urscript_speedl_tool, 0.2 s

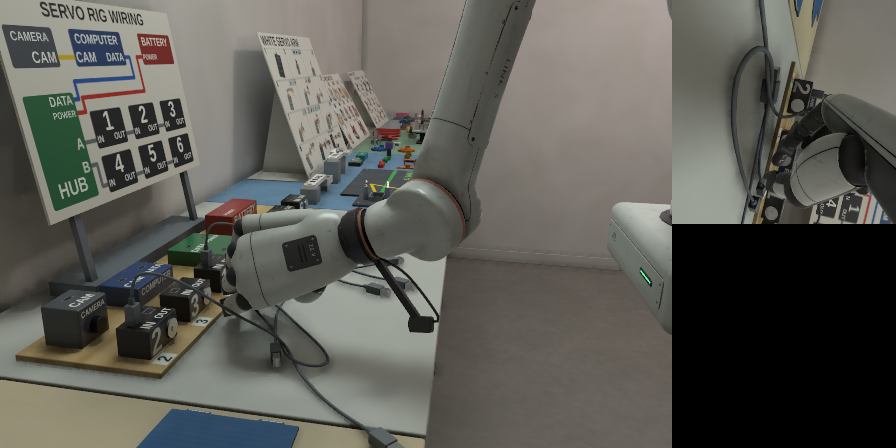R -116 311 727, -44 50 75, -86 0 -50, 0, tips 30 51 177, 30 83 178, 8 53 98, -14 52 85, -30 52 80. Base. Camera 344, 0 28 96, 100 -1 0

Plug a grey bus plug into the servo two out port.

speedl(in_tool([0.000, 0.000, 0.000, 0.00, 0.00, 0.00]), a=5)
rq_move(255)
set_thumb([0.000, 0.000, 0.000])
set_index([0.000, -0.006, 0.001])
set_middle([0.000, 0.000, 0.000])
set_ring([0.000, 0.000, 0.000])
set_little([0.000, 0.000, 0.000])
set_base([0.000, 0.000, 0.00])
